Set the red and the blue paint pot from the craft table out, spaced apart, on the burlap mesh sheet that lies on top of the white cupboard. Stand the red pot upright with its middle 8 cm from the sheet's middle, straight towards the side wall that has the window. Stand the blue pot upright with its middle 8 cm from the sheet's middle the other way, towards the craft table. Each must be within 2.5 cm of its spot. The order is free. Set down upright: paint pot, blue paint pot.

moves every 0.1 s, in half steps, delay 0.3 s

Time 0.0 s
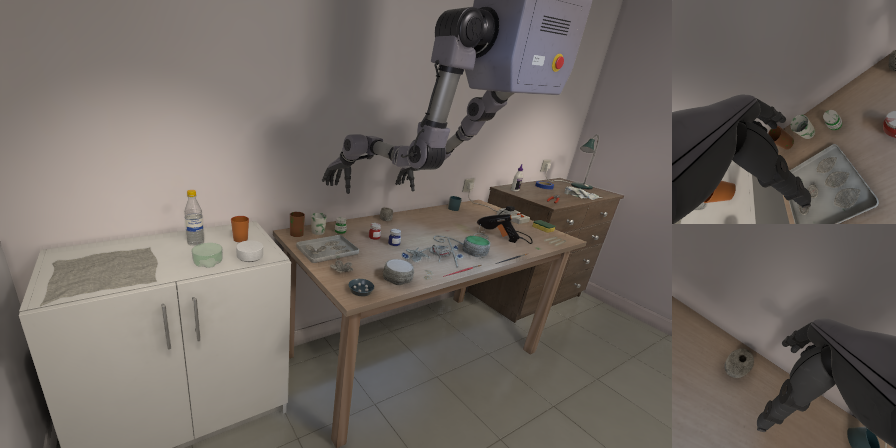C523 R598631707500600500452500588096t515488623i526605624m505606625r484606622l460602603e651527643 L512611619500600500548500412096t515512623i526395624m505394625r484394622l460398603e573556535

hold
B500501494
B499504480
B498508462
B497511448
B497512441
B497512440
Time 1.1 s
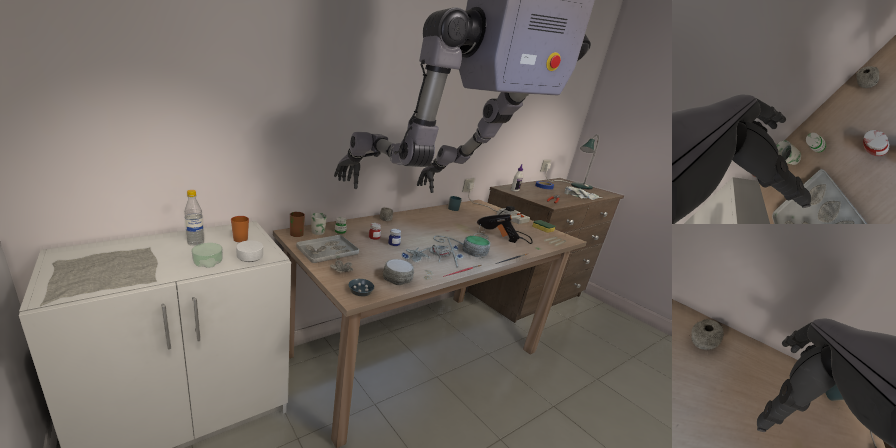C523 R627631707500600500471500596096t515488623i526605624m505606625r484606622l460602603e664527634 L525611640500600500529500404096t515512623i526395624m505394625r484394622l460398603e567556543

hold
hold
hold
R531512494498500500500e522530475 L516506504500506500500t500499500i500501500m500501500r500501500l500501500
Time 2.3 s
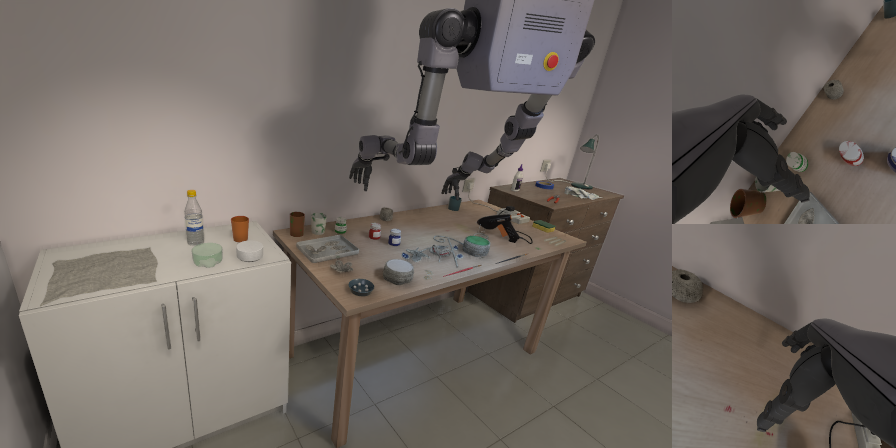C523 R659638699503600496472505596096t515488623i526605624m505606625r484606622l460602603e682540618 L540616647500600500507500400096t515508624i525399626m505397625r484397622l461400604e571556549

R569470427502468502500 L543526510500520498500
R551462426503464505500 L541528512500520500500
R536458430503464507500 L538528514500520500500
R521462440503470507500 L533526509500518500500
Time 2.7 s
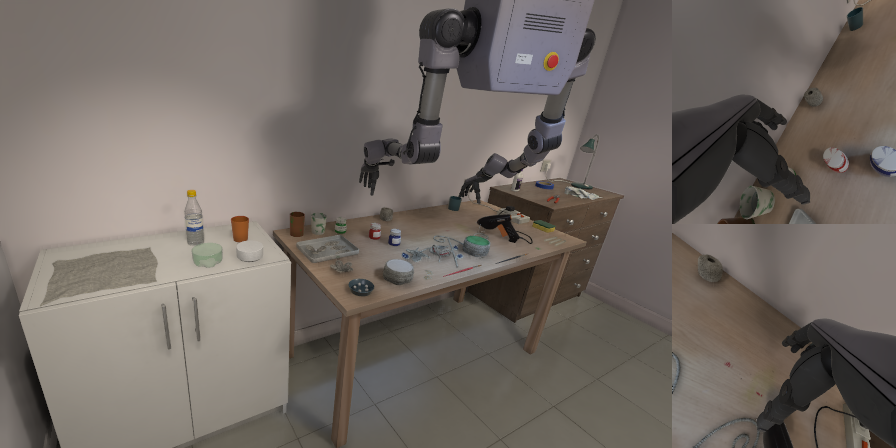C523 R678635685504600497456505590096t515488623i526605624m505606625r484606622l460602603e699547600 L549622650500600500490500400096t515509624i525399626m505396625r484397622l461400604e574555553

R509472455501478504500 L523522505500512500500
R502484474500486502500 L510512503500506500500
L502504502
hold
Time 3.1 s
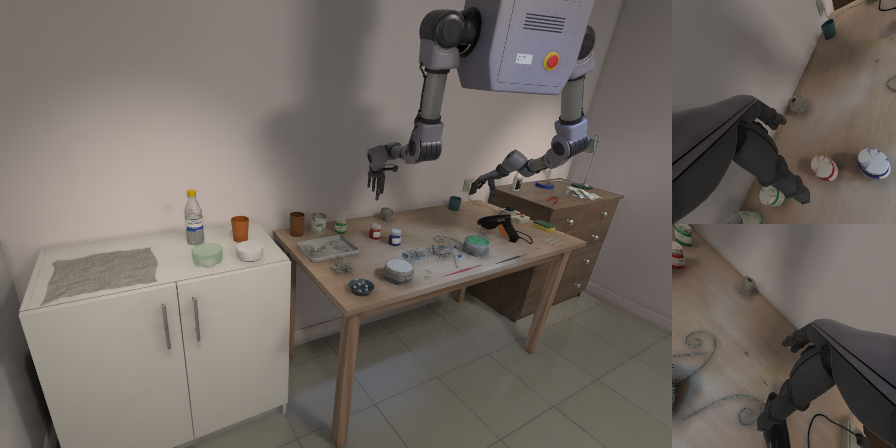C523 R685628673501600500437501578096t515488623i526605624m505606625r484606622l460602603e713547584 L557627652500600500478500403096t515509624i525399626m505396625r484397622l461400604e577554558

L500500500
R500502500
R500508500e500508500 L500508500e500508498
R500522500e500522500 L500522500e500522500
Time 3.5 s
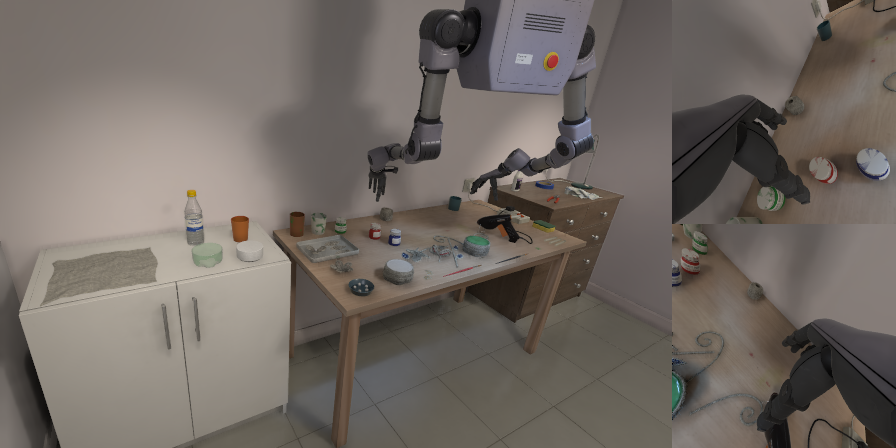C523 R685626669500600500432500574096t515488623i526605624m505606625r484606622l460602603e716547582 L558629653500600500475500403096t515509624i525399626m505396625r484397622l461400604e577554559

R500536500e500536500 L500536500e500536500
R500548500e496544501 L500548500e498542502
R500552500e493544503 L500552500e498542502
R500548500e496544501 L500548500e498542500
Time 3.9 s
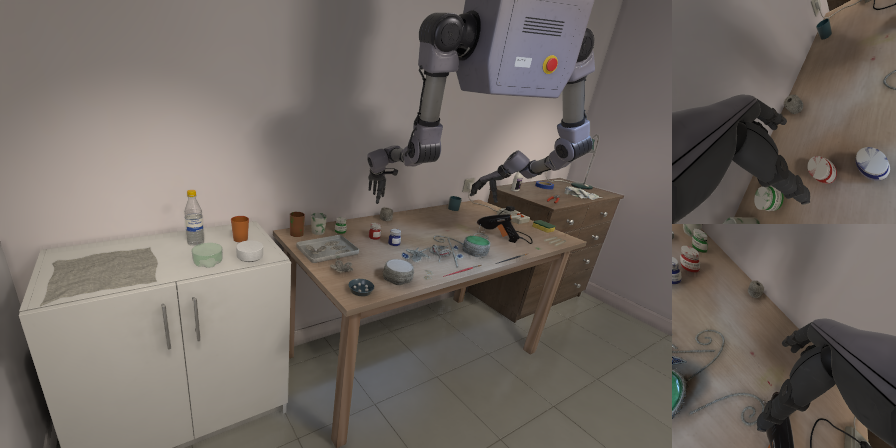C523 R685629669500600500432500574096t515488623i526605624m505606625r484606622l460602603e716549582 L558632652500600500475500403096t515509624i525399626m505396625r484397622l461400604e577556559

R500544500e498542500 L500542500e500542500
R500540500e500542500 L500540500e500542498
R500540500e500542498 L500542500e500542498
R500540500e500540500 L500540500e500542500
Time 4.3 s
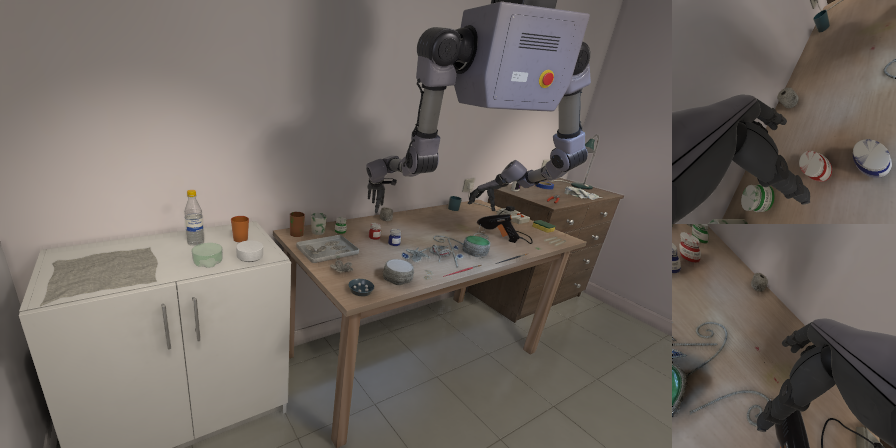C523 R685640669500600500432500574096t515488623i526605624m505606625r484606622l460602603e715558582 L558643652500600500475500403096t515509624i525399626m505396625r484397622l461400604e576565560

R500542500e500542500 L500540500e500542500
R500536500e502540498 L500536500e500542498
R500526500e509536495 L500526500e503540494
L500510500
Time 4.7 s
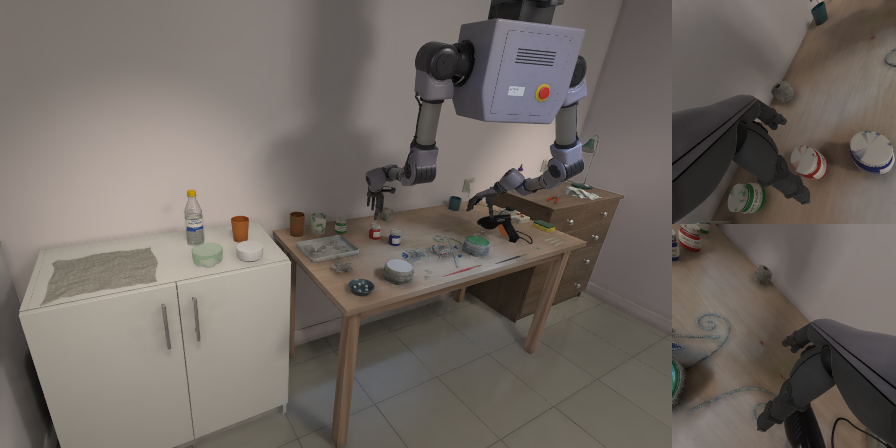C523 R685649669500600500432500574096t515488623i526605624m505606625r484606622l460602603e715567582 L558652652500600500475500403096t515509624i525399626m505396625r484397622l461400604e576574560

hold
R500500502
hold
hold
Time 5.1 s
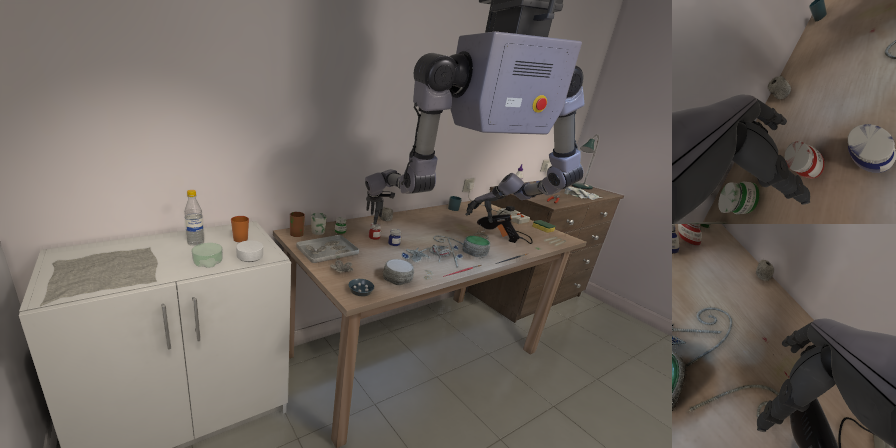C523 R685653669500600500432500574096t515488623i526605624m505606625r484606622l460602603e716574582 L558656652500600500475500403096t515509624i525399626m505396625r484397622l461400604e577582559

L502534498t500497501i500499500m500502500r500502500l500501501
L502564498t500494501i500502500m500505500r500505500l501504502
L502574498t500490500i499506500m500508500r501508500l501506503
L502568500502502500500t500489500i499509500m500510500r501510500l502508503
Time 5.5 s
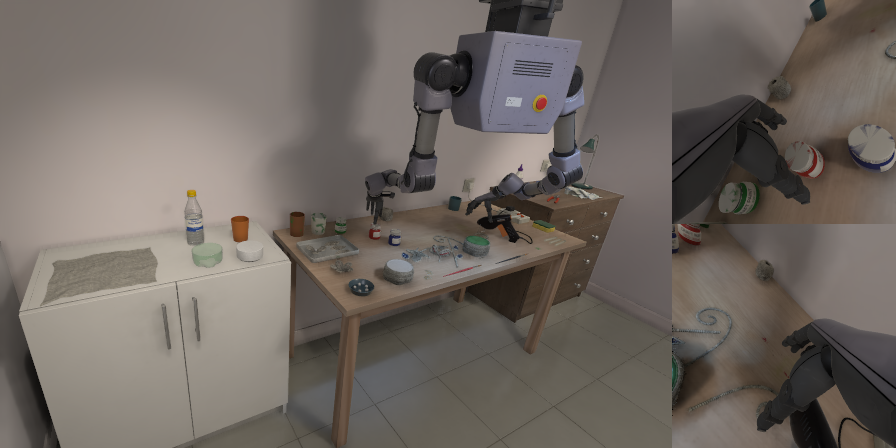C523 R685653670500600500432500574096t515488623i526605624m505606625r484606622l460602603e716574582 L558657653500600500475500403096t515509624i525399626m505397625r484397622l461400604e577581559

L500552500t500491499i499510499m500511500r501511500l502509503
L500530500500500500500t500491500i499509500m500511500r501511500l502508502
L500514498t500491500i499509500m500511500r501511500l502508501
Lt500489500i499510500m500511500r501510500l502509500
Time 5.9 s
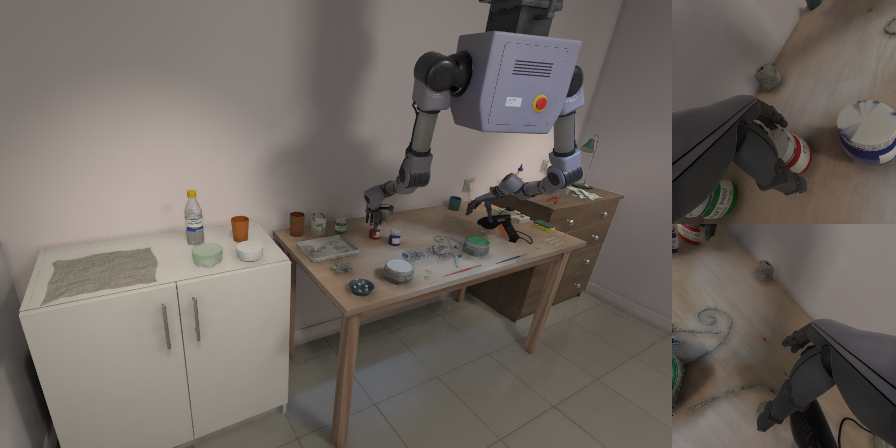C523 R685653670500600500432500574096t515488623i526605624m505606625r484606622l460602603e716574582 L559672652500600500474500403076t515498625i525407626m505406625r485407622l463408608e574580565

Lt500489500i499510500m500511500r501510500l502510500
Lt500490500i499510500m500501500r501511500l502510500
Lt500503500i499510500m500498500r501511500l502510500
Lt500492499i500504499m500504499r500502500l500502500
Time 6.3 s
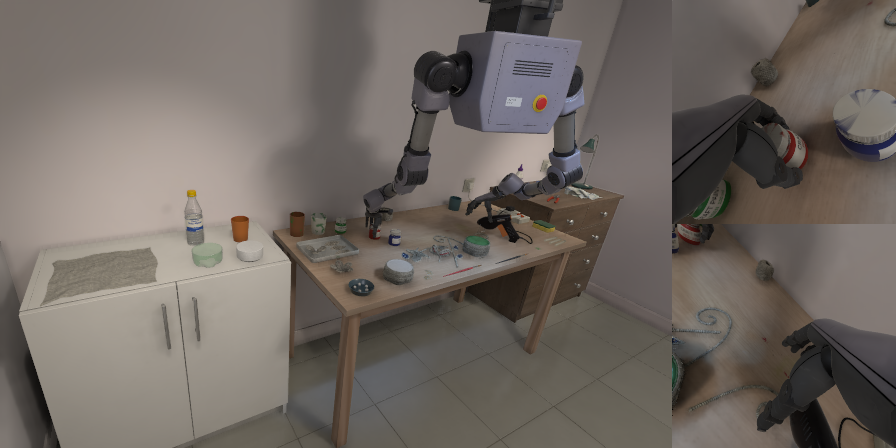C523 R685653670500600500432500574096t515488623i526605624m505606625r484606622l460602603e716574582 L559675652500600500474500403051t515486625i524419626m505420625r486421622l465420609e572579568

Lt502480496i499509498m500508498
L500500500t503468493i499511497m500510498
Lt503471493i499513497m500508498
Lt502471493i499517497m500512498r500502500l500502500
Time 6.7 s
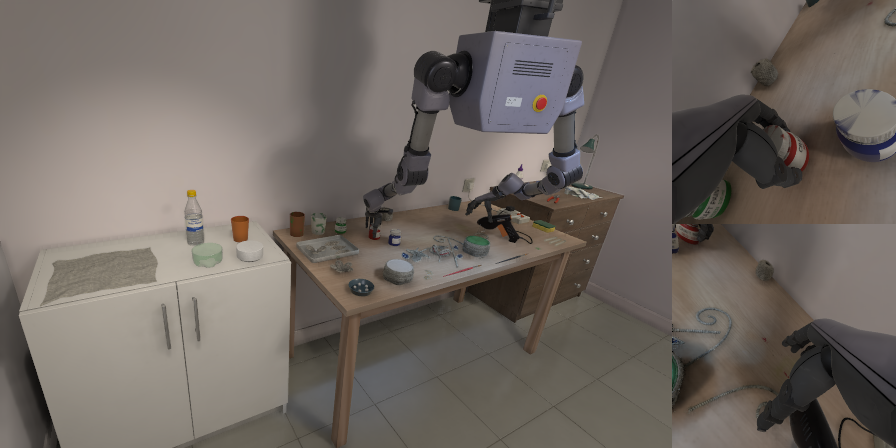C523 R685653670500600500432500574096t515488623i526605624m505606625r484606622l460602603e716574582 L559675652500600500474500403049t515486625i523424626m505421625r487430622l467429609e572579568

L500496502
L500478500
L500456500500502500500t503472493r500504499
L500428498500504500500
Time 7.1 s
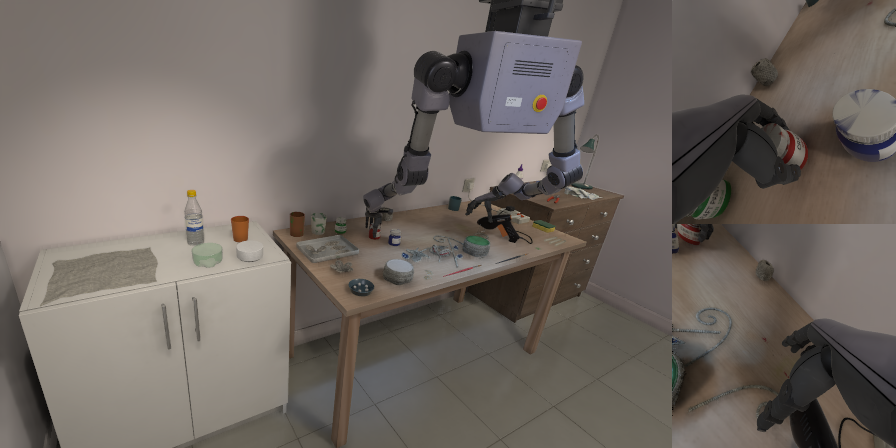C523 R685653670500600500432500574096t515488623i526605624m505606625r484606622l460602603e716574582 L559675652500600500474500403046t515483624i523423625m505421625r487428622l467428609e572579568

L499404496500506500500
L499396494500506500500
L497396492500506500500
L497396490500506500500
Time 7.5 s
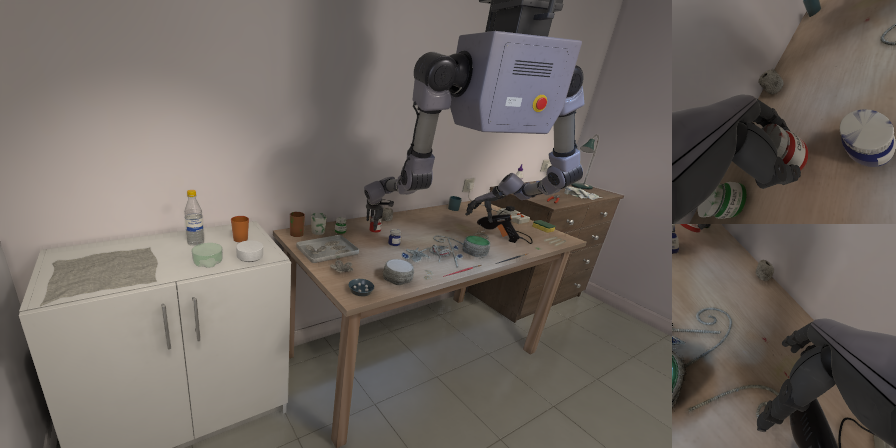C523 R685653670500600500432500574096t515488623i526605624m505606625r484606622l460602603e716574582 L559663652500600500472500404046t515484624i523423626m505421626r487430622l467429609e575581562

L498400488500506500500
L500412488500506500500
L499428490498506500500t504471493
L499456494
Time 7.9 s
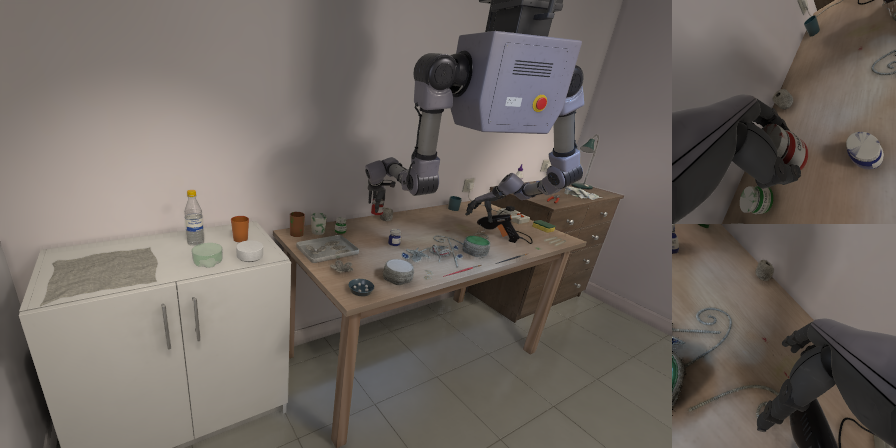C523 R685653670500600500432500574096t515488623i526605624m505606625r484606622l460602603e716574582 L558640649499600501468501405046t515484624i523423626m505421626r487430622l467429609e578582554

hold
hold
hold
hold
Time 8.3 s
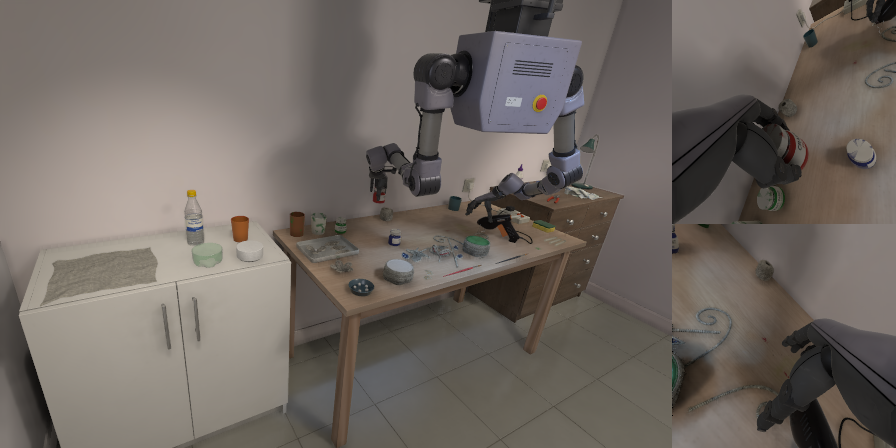C523 R685653670500600500432500574096t515488623i526605624m505606625r484606622l460602603e716574582 L558628647499600500465500406046t516484624i523423626m505421626r487430622l467429609e580582552

hold
B500503501
B498510505
B496521511
B494532518
B492543523
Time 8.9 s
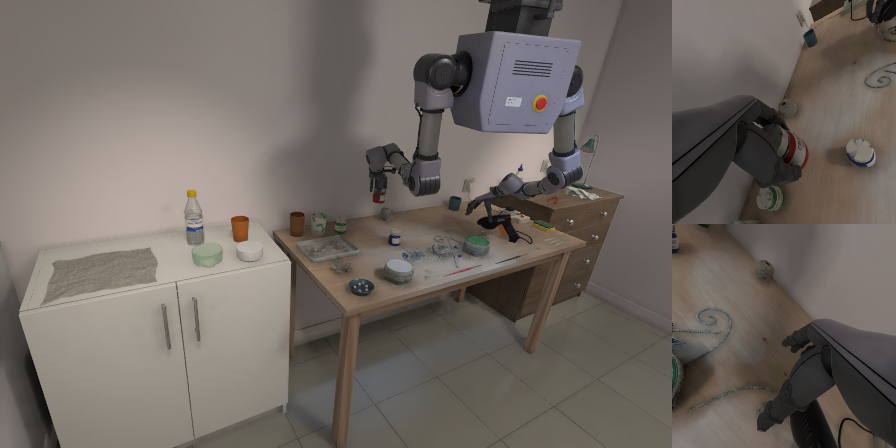C523 R685653670500600500432500573096t515488623i526605624m505606625r484606622l460602603e715574582 L557628647500600500466500406046t516484624i523423626m505421626r487430622l467429609e579582552

B490551527
B489557530
B487561533
B487565535
